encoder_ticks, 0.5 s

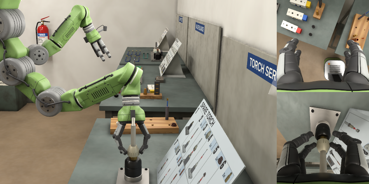R joints 28 12 26 79 105 142 99, 470 -489 889, -6 -32 -95, 99 -17 0, 52, tips 18 -34 146, 18 34 147, -18 27 147, -18 -27 147. L joints 13 -21 93 65 62 -142 136, 535 273 1095, 46 0 -89, 0 -100 0, 126, tips 18 74 147, 18 -74 147, -18 -74 147, -18 74 147. Torso joints 709. Base. Camera 177 -1447 1363, 30 92 -26, 95 -31 1
2363,2184,2343,2951,3242,3667,3169,52,18,-34,146,18,34,147,-18,27,147,-18,-27,147,2193,1809,3111,2783,2750,431,3596,126,18,74,147,18,-74,147,-18,-74,147,-18,74,147,709,0,0,2048

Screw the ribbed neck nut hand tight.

2455,2055,2386,3083,3511,3516,2693,55,18,-35,146,18,36,147,-18,36,147,-18,-36,147,2193,1810,3109,2783,2750,432,3595,126,18,74,147,18,-74,147,-18,-74,147,-18,74,147,709,0,0,2048
